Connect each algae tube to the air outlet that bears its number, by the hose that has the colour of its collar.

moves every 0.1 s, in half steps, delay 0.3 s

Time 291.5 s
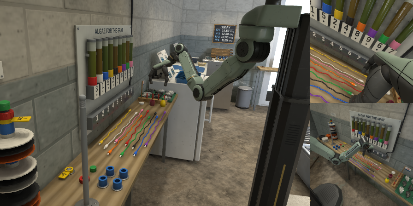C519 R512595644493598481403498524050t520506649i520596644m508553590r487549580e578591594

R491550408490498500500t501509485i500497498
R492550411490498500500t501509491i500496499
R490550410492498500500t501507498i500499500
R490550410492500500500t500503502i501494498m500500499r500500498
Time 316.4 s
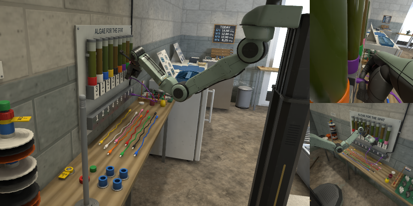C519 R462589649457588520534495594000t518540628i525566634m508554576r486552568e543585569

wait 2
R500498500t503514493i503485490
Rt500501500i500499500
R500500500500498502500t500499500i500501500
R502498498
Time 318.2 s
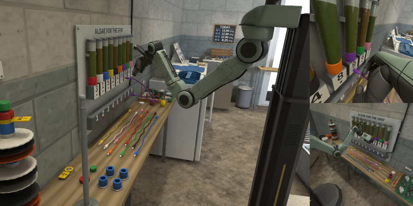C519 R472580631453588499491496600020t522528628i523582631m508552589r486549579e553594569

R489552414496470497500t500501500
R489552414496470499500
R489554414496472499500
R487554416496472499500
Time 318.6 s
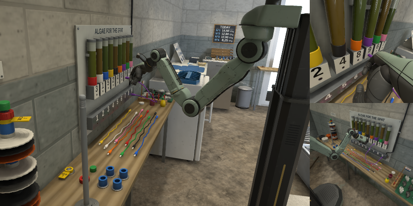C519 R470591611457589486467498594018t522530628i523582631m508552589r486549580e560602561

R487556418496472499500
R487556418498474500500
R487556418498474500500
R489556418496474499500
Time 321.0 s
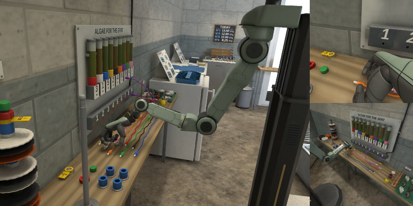C519 R455651527492585449403505524018t522531629i523582631m508552589r486549580e574615536

R500530500i500495500
R500520500t500502500i500495500
R502516500t500502500i501495500
Rt500503500i501495500
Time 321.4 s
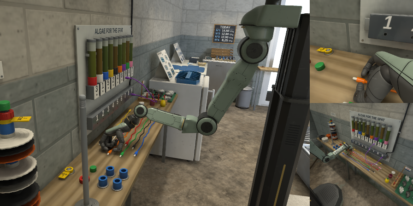C519 R454660527490585449404505527009t522536629i524575631m508552589r486549580e574616535

Rt500503500i500501500
Rt500503500i500502500
Rt500504500
Rt500504500
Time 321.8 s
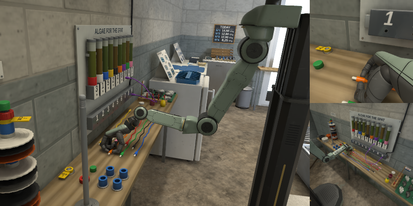C519 R454661527490586449404505527004t522538629i525570631m508552589r486549580e575616535

Rt500501499i500498499
Rt500504497i500494497m500500497r500500498
Rt500508496i501490496m500499496r500500496
Rt501509496i502490496m500500496
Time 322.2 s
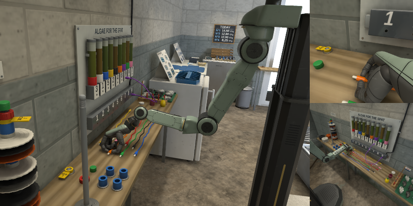C519 R454661527490586449404505527002t523542629i525572631m508552589r486549580e575616535

Rt501509496m500500496r500500497
Rt501510496m500500496r500500497
R500498500i501491496m500500496r500500497
R504480499m500500496r500501497
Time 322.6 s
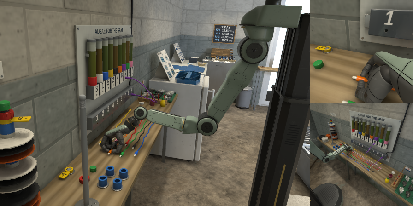C519 R454661527490586449404505527000t522542628i525569630m508552585r486549576e575616535

R506460501t501508496i501492496m500500496r500501497
R509446506500500502500t501505498i501495498m500500496r500501497
R512440511499500504500t501504498i501496498m500501497r500501497
R517430524498502508500t501505498i501495498r500501497
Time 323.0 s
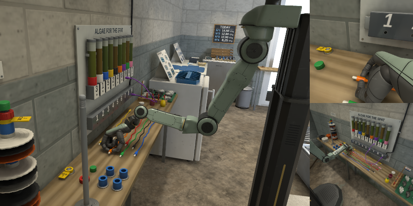C519 R455657527490586449404505527000t522542628i524570630m508552579r486550572e575616535

R523416535497502514500t501506497i501494497m500502499
R526410540495500515500t501507497i501493497r500501498
R526408542495500513500t501508496i501492496r500501499
R524406544497500514500t501509496i502491496
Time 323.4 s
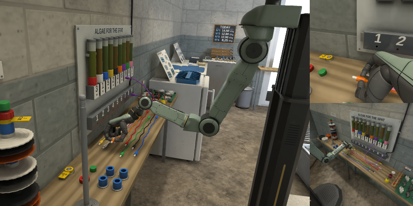C519 R459641532484584449404499528001t522542628i524570630m508553576r486551568e579617536

R520404541497502514500t501510495i502491495
R515402538496502511500
R511400535496502511500
R507400534498502510500
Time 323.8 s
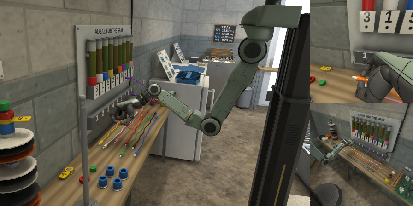C519 R463623540475581447405490529001t522542628i525569630m508554576r486552567e581618539

R502400531498504508500
R498398530497504505500
R496398528497504505500
R495398525497504505500
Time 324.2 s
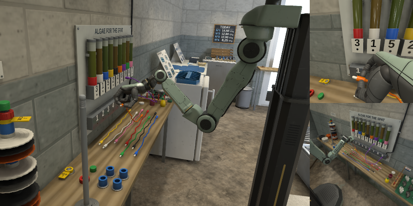C519 R465598548467577446407482532001t522542628i525569630m508554576r486552567e575615545

R491398525497504504500t501509496i501492496
R489398524497504504500t501510496i501491496
R489398522499504504500t501509496i501492496
R489398522499506504500t501508497i501493497
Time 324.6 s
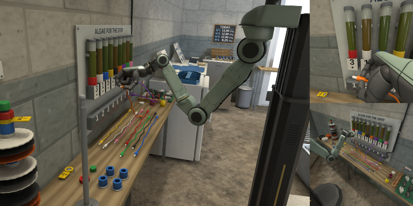C519 R464576554462575446409480536001t522542628i525569630m508554576r486552567e563607553

R489398522497506504500t501504498i501496498
R489400524497506504500t501505498i501495498
R488400526499506506500t501505498i501496498
R490400531499508506500
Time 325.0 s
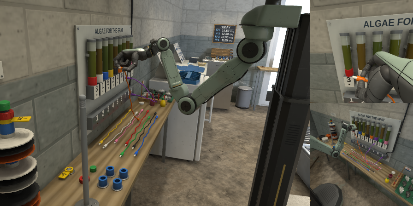C519 R461556559458573446411478540001t522542628i524569631m508554576r486552567e554599559

R492410537499514506500
R498446551499522506500
R503490562501530506500i501495497
R510540561501532506500t501506498i501494497
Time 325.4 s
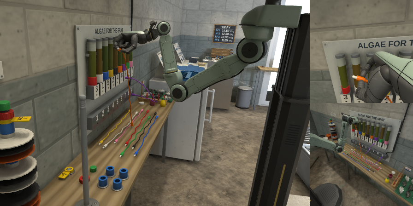C519 R459534565452571448414476545001t522542628i525570631m508554576r486552567e543585568

R512578551501530506500t501507497i501493497
R513596544503528505500t501509496i501492496
R515600538504526503500i501491496
R513600533504524501500t501510495i502491495
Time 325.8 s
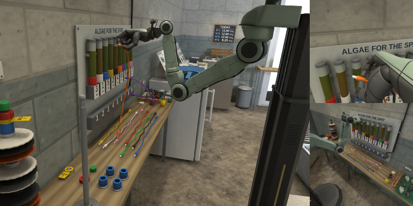C519 R459535579439568459427472562001t522542628i525570630m508554576r486552567e544585570

R513600535504524501500
R513600535504524501500t501509497i502492496
R515600536504524501500t501507497i501493496
R515598538504524501500t501508497i501492496
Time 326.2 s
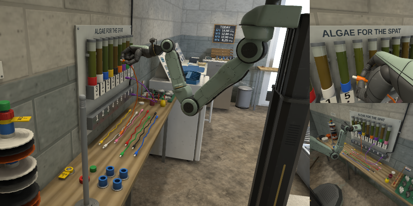C519 R462556588431568473440469574001t522542628i525569630m508554576r486552567e558601561

R514596540506526499500t501510496i501491496
R514594542507528497500t501509496i501492496
R511592543507528495500i501491495
R513590546509528494500t502510496i502491495
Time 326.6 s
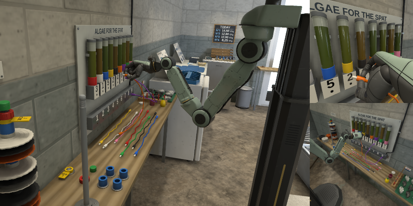C519 R465578597427568488455467583001t522542628i525569630m508554576r486552567e573612552

R515588548512530492500
R512586550514532491500
R511582553515532489500
R511576557515534487500
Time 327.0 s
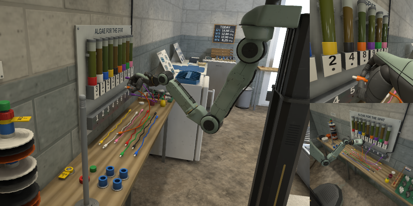C519 R469601609430571510474462589001t522542628i525569630m508554576r486552567e584618543

R510570561513534486500
R508558567510532490500
R507546573508530493500
R504532577505526495500
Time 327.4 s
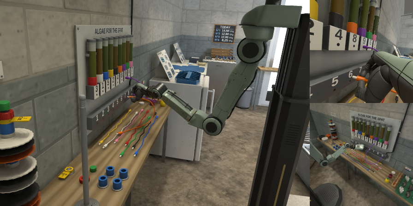C519 R472618623443575533492454588001t522542628i525570630m508554576r486552567e584618542

R503522576503524496500
R501514576500524498500
R500508578500522498500
R500506578500522500500
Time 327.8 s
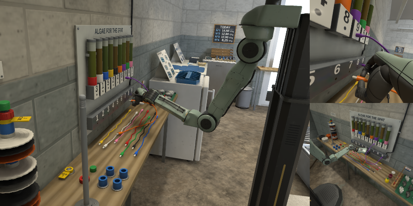C519 R473626638452575545505451587001t522542628i525570630m508554576r486552567e579616545

R501506576500522500500
R501504566500518500500
R500504551500514500500
R501502535500510500500
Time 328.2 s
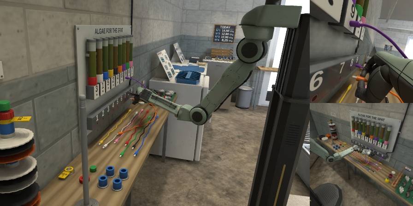C519 R474629655461575553519451585001t522542628i525570630m508554576r486552567e569610553

R500500518500506500500
R500498508t501508496i501492496
Rt501505498i501495498
Rt501504498i501496498
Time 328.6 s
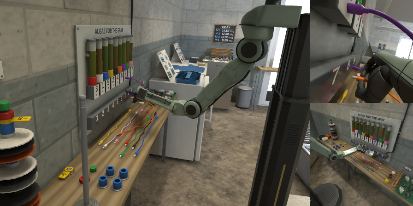C519 R474630665466575556527450583001t522542628i525570630m508554576r486552567e562604560

hold
hold
R490502498500504498500
R482502498501506496500
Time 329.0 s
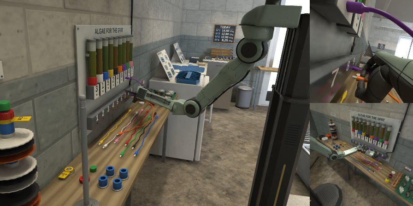C519 R474629666466575556527451583001t522542629i525570631m508554576r486552567e561603561

R477498501
R481500502498502498500
R483498503
R485498503
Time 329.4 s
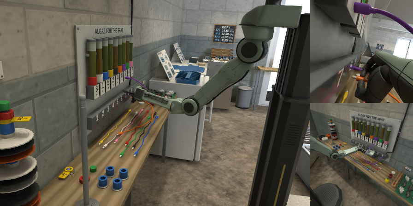C519 R471630666469576557528450582001t523542629i525570631m508554576r486552567e557600562

hold
Rt501505498i501494497
Rt501506498
Rt502507497i501492496
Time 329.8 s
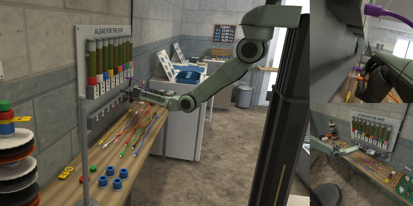C519 R469629666470576557529450582001t522542628i525570631m508554576r486552567e554598563

R496502499t502511495i501489494m500500501r500500501
R492500498t503518491i503483490m500499502r500499502
R488500498t504524486i505478485m500499501r500499501
R484500499i505477485
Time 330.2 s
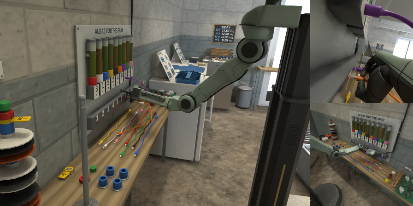C519 R469630666470576557529450582001t522542628i525570630m508554576r486552567e554598563

R482498500500502502500t505524486m500500499r500501499
R480498500
R478498499502502502500
R475498501502502502500
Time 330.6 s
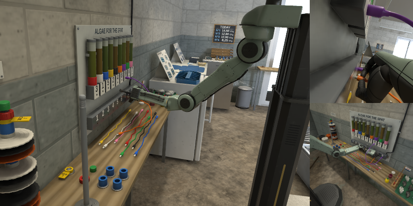C519 R467630666470576557529450582000t521543628i524569630m508553577r486551568e553597564

R471498500
hold
R476500499
hold
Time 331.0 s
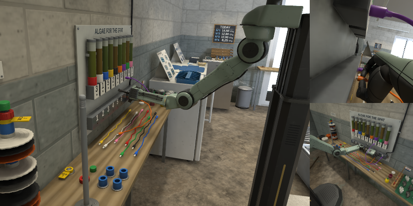C519 R466629667470575558532450581000t519544628i524570630m508554576r486552568e550594565

hold
R480502500
R477504501
hold
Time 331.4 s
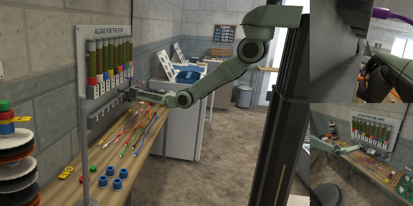C519 R465629667470575558533450581000t519544628i524570630m508553576r486552568e549593565

hold
R487502501500500500500
R498500500
R502500498
